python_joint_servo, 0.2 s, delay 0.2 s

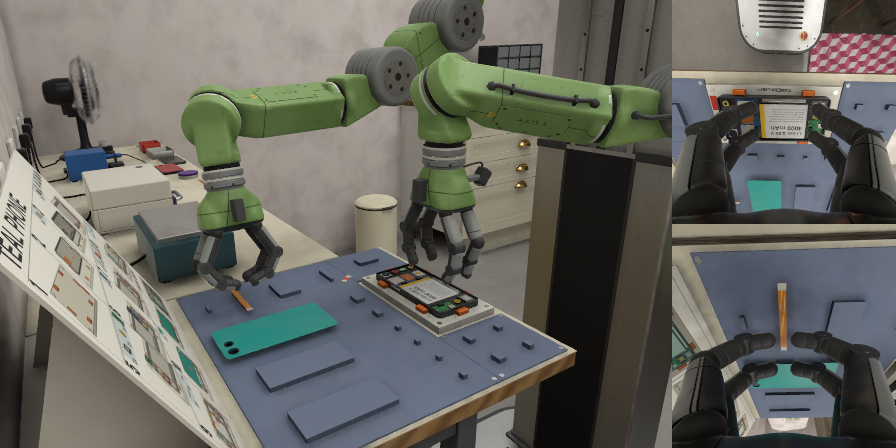R joints -4 21 28 41 158 107 -31, 594 -106 35, -1 21 -98, -100 -2 0, 14, tips 18 -15 130, 18 15 130, -18 15 131, -18 -15 131. L joints -35 -37 58 81 136 125 81, 329 26 57, 1 0 -100, -1 100 0, 60, tips 19 38 147, 18 -38 147, -18 -38 147, -18 39 146. Torso joints 800. Base. Camera 788 562 359, -45 -84 -32, -88 48 -4
right.servo_j([-0.078, 0.360, 0.491, 0.708, 2.755, 1.875, -0.539])
right.gripper.move(0.014)
right.move_thumb(0.018, -0.015, 0.130)
right.move_index(0.018, 0.015, 0.130)
right.move_middle(-0.018, 0.015, 0.131)
right.move_ring(-0.018, -0.015, 0.131)
left.servo_j([-0.608, -0.653, 1.007, 1.416, 2.367, 2.190, 1.414])
left.gripper.move(0.060)
left.move_thumb(0.019, 0.038, 0.147)
left.move_index(0.018, -0.038, 0.147)
left.move_middle(-0.018, -0.038, 0.147)
left.move_ring(-0.018, 0.039, 0.146)
torso.move(0.800)
base.move(0.000, 0.000, 0.000)

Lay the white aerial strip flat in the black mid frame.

right.move_thumb(0.018, -0.015, 0.131)
left.servo_j([-0.677, -0.701, 0.929, 1.536, 2.380, 2.019, 1.570])
left.gripper.move(0.049)
left.move_thumb(0.019, 0.034, 0.147)
left.move_index(0.018, -0.034, 0.147)
left.move_middle(-0.018, -0.035, 0.147)
left.move_ring(-0.018, 0.035, 0.146)
